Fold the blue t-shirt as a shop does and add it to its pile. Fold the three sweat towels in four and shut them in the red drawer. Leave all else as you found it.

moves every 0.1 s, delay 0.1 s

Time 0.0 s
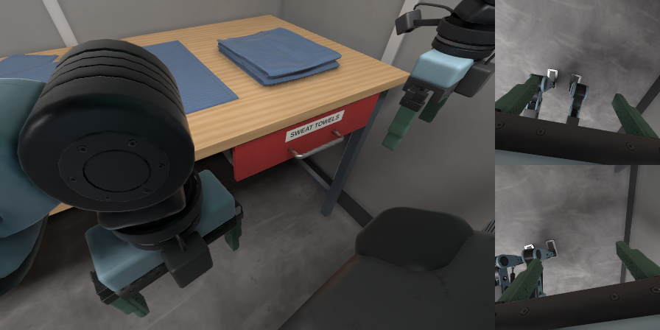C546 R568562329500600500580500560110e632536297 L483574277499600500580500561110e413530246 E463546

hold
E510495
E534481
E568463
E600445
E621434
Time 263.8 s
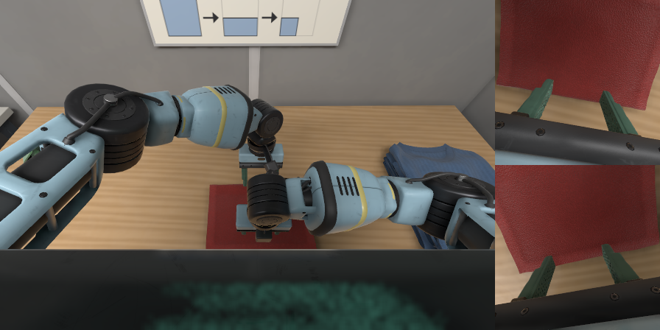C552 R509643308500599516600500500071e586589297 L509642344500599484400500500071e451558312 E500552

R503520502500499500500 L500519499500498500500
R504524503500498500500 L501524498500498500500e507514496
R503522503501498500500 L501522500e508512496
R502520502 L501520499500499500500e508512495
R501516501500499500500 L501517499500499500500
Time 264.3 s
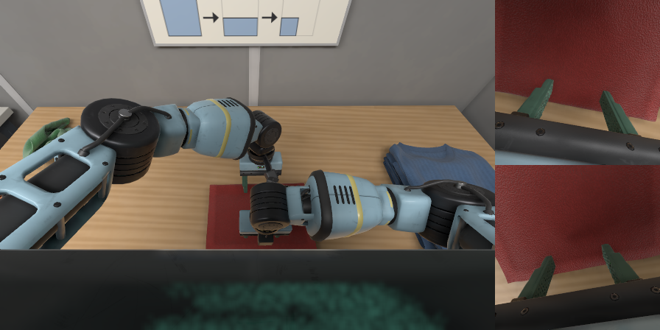C552 R510653309500599516600500502071e587592294 L509653344500599484400500498071e455565309 E500552

R500511502 L501511500
R500508500 L500508500
R500506500 L500506500
R500505500 L500505500
L500505500
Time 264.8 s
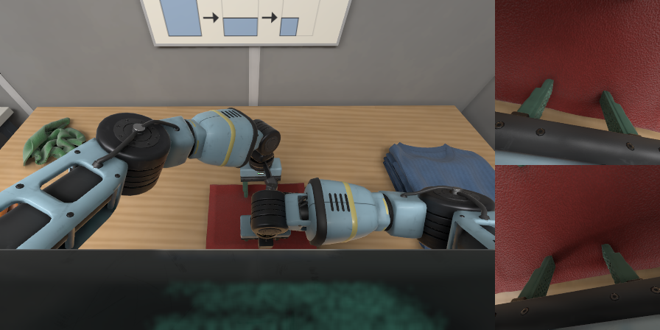C552 R510658310500599516600500503071e587594293 L509657344500599484400500497071e457568308 E500552

hold
hold
R500502500500500500490 L500504500500500500490
R500502500500500501490 L500504500500500500490
R501502500500500501490 L499504500500500500490
hold
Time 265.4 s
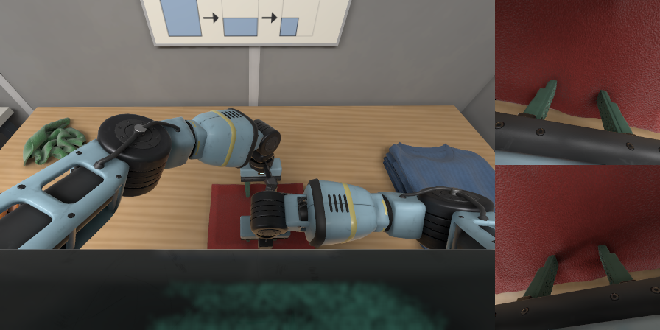C552 R510658310499599516600500503056e587594293 L509657344500599484400500497057e457568308 E500552

R500502500499500500497 L499503500500500500497
hold
R500502500500500500500
R500501500500500500492 L499504500500500500492
hold
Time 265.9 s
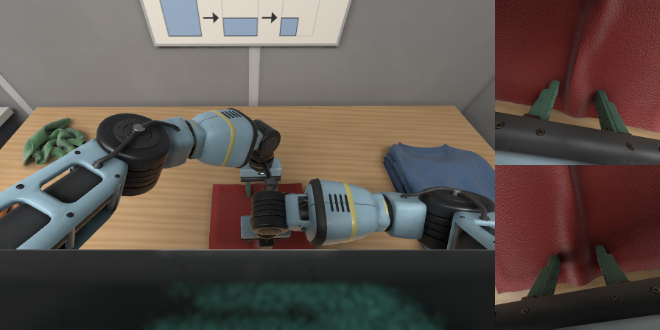C552 R510658310499599516600500503046e587594293 L509657344501599484400500497047e457568308 E500552

hold
R500502500
R500502500500500500492 L499504500500500500491
hold
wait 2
R500502500500500500492 L500504499500500500492
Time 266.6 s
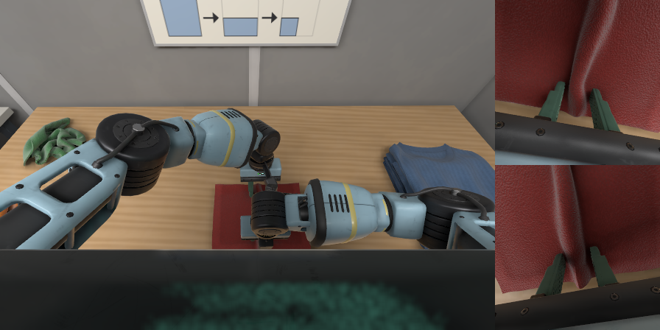C552 R510658310500599516600500503038e587594293 L509657344501599485400500497038e456568308 E500552

hold
hold
hold
R500502500499500500492 L499504500499500500491
hold
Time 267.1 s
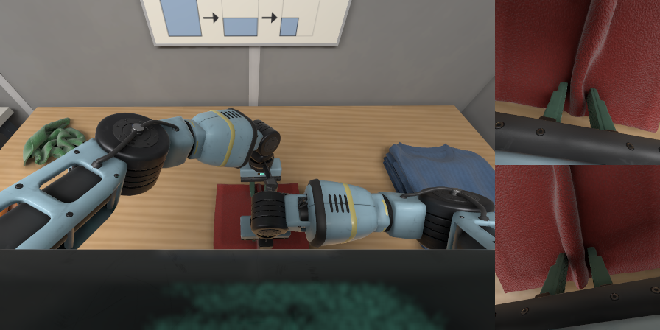C552 R510658310500599516600500503024e587594293 L509657344501599485400500497023e456568308 E500552

hold
R500502500500500500491 L499504499500500501492
hold
L500504499500500500500
R501502500500500500491 L500504499500500500491
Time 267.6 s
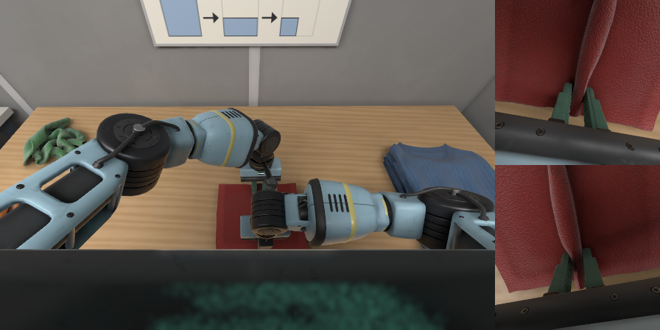C552 R510658310500599516600500503017e587594293 L509657344500599485400500497018e457568308 E500552

hold
hold
R500502499500500500494 L500504499499500500493
R500502499499500500494 L500504499499500500493
R501502499499500500495 L499505499500500500494
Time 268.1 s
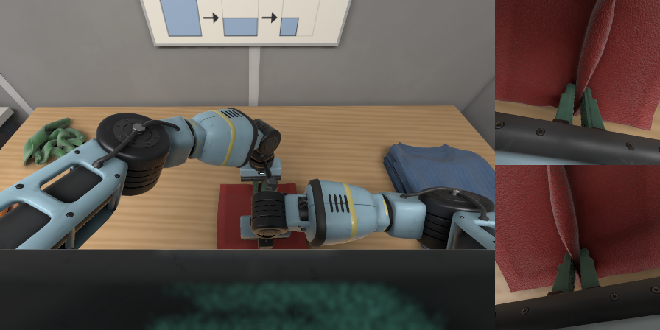C552 R510658310499599516600500503010e587594293 L509657344500599484400500497011e457568308 E500552

R501502499500500500495 L499505499500500500494
R500502499500500500495 L499505499500500500495
hold
hold
hold
R501499499 L499502499
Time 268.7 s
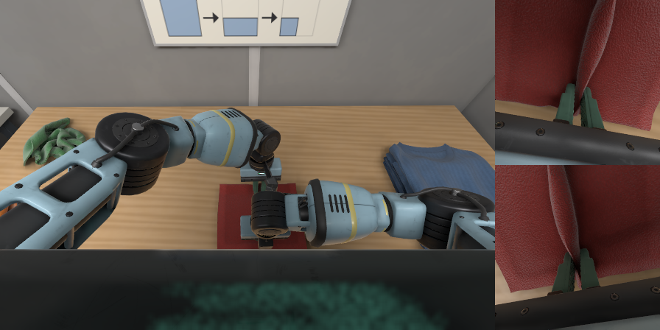C552 R510658310499599517600500503010e587594293 L509657344501599485400500496011e456568308 E500552

R501495499 L499498499
R500489500 L499492500
R500484500e501491506 L499486500
R500479500 L499481500
R500477499 L500477500
